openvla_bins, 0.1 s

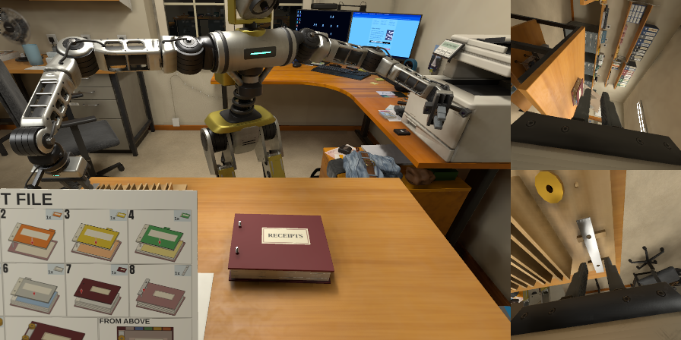R -490 51 774, -2 54 84, -100 2 -3, 31. L 572 -149 850, -45 58 -69, -8 -79 -61, 19. Base. Camera 1327, 1 -84 -55

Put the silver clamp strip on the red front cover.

128 133 131 128 128 128 71 128 128 128 128 128 128 43 128 128 128
